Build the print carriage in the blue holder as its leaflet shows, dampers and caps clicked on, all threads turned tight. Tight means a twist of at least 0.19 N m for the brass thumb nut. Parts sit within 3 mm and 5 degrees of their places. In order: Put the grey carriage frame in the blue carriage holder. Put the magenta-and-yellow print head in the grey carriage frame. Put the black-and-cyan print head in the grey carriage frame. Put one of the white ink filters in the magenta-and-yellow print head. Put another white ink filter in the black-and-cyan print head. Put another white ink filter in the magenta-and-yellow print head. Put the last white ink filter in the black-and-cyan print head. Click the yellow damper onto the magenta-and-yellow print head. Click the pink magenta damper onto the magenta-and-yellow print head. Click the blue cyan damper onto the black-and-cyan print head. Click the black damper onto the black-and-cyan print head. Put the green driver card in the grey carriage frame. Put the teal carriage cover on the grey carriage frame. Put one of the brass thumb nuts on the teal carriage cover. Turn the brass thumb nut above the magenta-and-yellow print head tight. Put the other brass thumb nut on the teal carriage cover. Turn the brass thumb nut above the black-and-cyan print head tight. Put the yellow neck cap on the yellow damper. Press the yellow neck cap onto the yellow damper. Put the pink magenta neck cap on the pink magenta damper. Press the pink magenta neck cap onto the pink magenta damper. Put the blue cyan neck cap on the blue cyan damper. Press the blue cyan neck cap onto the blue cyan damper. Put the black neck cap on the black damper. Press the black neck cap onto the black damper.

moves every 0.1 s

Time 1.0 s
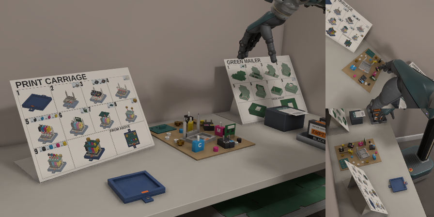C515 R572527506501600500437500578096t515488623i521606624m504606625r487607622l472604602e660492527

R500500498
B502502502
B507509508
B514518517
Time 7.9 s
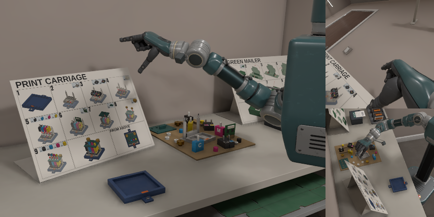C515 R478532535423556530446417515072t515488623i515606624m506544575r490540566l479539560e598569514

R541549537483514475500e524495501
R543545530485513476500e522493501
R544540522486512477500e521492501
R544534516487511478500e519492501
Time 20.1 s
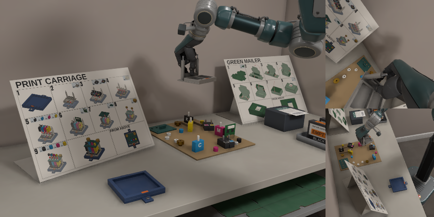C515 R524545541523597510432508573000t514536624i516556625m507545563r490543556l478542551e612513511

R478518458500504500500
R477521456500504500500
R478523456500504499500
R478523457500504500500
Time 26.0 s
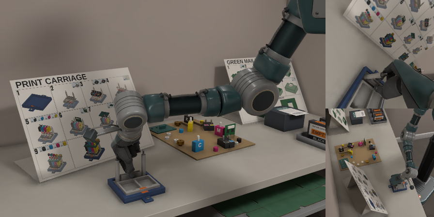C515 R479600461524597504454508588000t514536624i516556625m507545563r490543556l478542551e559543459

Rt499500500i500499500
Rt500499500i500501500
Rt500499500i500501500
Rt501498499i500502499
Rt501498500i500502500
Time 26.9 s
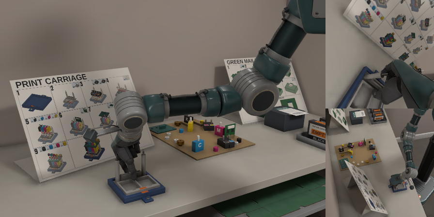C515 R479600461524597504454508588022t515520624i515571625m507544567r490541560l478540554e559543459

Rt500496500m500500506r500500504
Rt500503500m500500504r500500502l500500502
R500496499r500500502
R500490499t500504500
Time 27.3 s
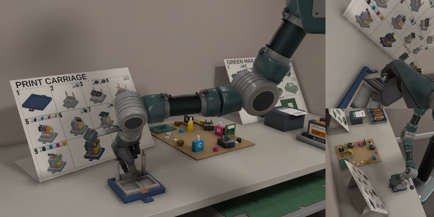C515 R479600461524597504454508588026t515518624i515574625m507543574r490541564l478539557e559543459

R501480500501499500500r500500502l500500502
R502469501501498500500
R504460505500496500500l501500501
R508454511500493500500e506496523
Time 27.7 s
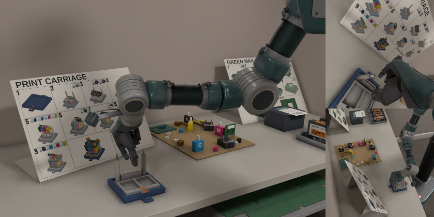C515 R479588462524597505451507587024t515520624i515574625m507543574r490541566l478539559e560543462

R514455521501490500500r500499500
R520462531501488500500
R524473539501487500500
R527485543501487500500
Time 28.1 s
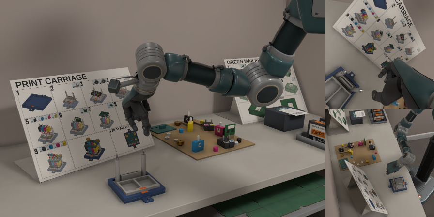C515 R487572475522597511437506578024t515520624i515574625m507543574r490540566l479539559e570541477

R529494545501487500500e542488542
R529501546501487500500
R528505546501487501500
R528507546501487501500
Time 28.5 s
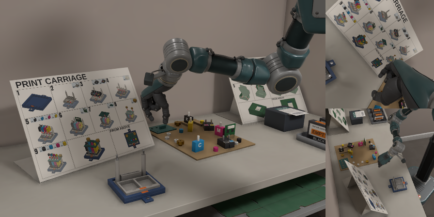C515 R499572495519597516423505564024t515520624i515574625m507543574r490540566l479539559e589535493

R528507546501488501500
R529508546501488500500e544468530
R529508546501487500500e542463528
R528508546501487501500e539461525
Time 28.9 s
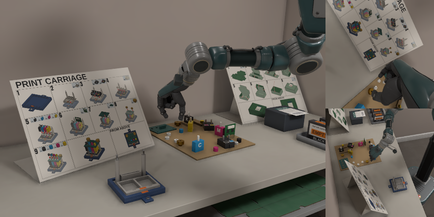C515 R512576515515597520413504549024t515520624i515574625m507543574r490540566l479539559e608522504

R528508546501487501500
R528507546501487501500
R528507546500488501500
R529508546500488501500
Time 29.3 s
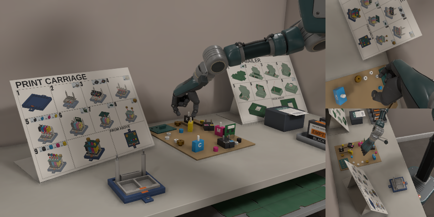C515 R524580535510597524405502532024t515520624i515574625m507543574r490540566l479539559e621505512

R529508546501487501500
R528508545501487501500
R525507540500489501500
R519505531500491502500e495477509
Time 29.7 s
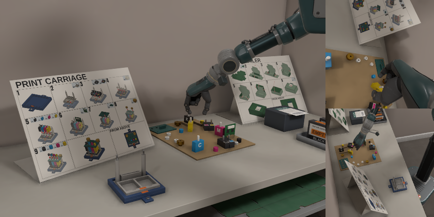C515 R536584554505597525401502514024t515520624i515574625m507543574r490540566l479539559e623492517

R515504523501493501500
R513503520501495500500
R514505519500494500500e500509497
R515507523500493501500e503524491
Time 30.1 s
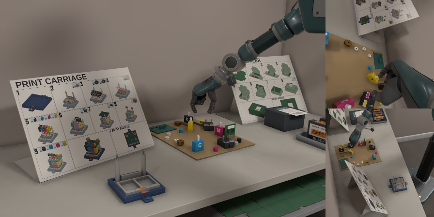C515 R542586565502596526400501505024t515520624i515574625m507543574r490540566l479539559e622489519

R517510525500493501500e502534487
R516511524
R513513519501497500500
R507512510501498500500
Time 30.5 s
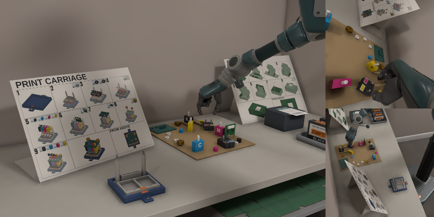C515 R549591575499597526400500498024t515520624i515574625m507543574r490540566l479539559e621501515

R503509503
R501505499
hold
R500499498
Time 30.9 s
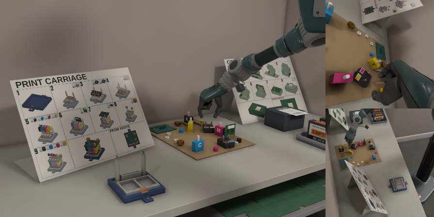C515 R550594576499596527400500497024t515520624i515574625m507543574r490540566l479539559e619504513

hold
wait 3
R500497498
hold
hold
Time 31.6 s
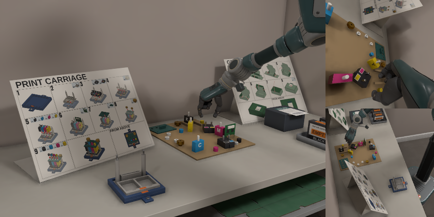C515 R549594576499596527400500497024t515520624i515574625m507543574r490540566l479539559e620504514

hold
R501493498498500500500
R500487496496500500500
R500484489490500500500
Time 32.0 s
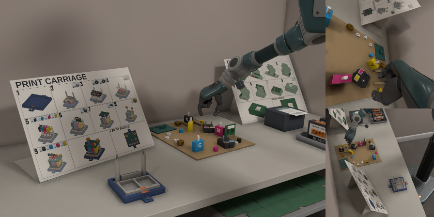C515 R549591576499597524400499497024t515520624i515574625m507543574r490540566l479539559e620502514

R499487482485500499500
R499499482484500499500
R499511487486500500500
R500515491491500500500
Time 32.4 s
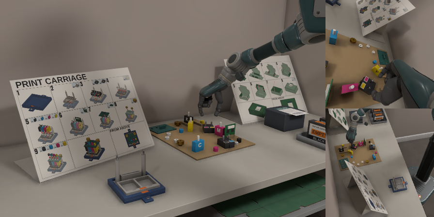C515 R549591569499600503400499498024t515520624i515574625m507543574r490540566l479539559e617503515

R500510496
R501504498
hold
hold
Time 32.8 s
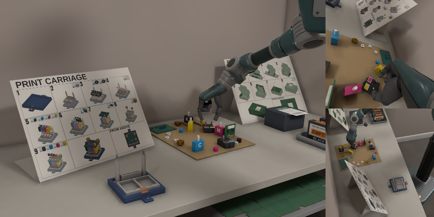C515 R549594568499600500400499498024t515520624i515574625m507543574r490540566l479539559e615506514

hold
R500502499
R500506498
R501507498
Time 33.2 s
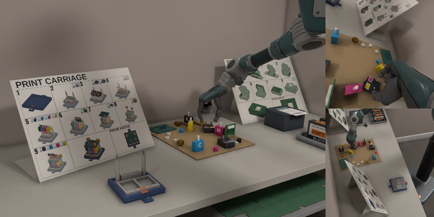C515 R549596568500600500400500497024t515520624i515574625m507543574r490540566l479539559e614507514

R501506498
R500504498
R500502498
R501500499
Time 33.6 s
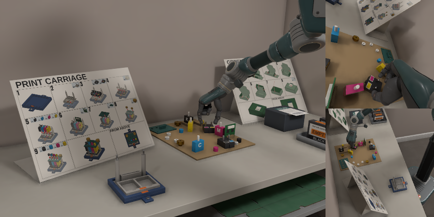C515 R549598568499600500400499497024t515520624i515574625m507543574r490540566l479539559e612509513

hold
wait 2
Rt500504500i500495500
hold
Rt500504500i500495500
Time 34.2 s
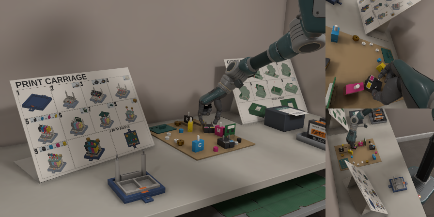C515 R549598569499600500400499498020t515522624i515570625m507543574r490540566l479539559e612509513

Rt500503500i500495500
Rt500503500i500495500
Rt499503500i500495500
Rt500499500i500499500
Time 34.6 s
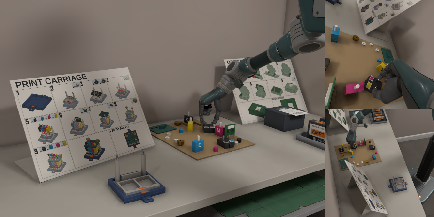C515 R549598569499600500400499498015t515525624i515566626m507543574r490540566l479539559e612509513

Rt500505499i501494498r500500499
Rt501511498i502489497m500500497r500500497l500500497
Rt501516496i502486495
R500496498m500500497r500500497
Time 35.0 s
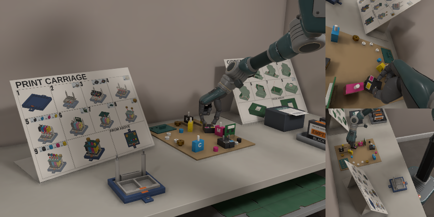C515 R549598569500600500400500498013t515526624i515564625m507544572r490540564l479539557e612509513

R500490498t502516496i502485496m500500497r500500497l501501498
R500480496m500500497r500500497l501501498
R498470492m500500497r500500497l501501498
R492466481500498500500m500500497r500500497l500500498e519472508
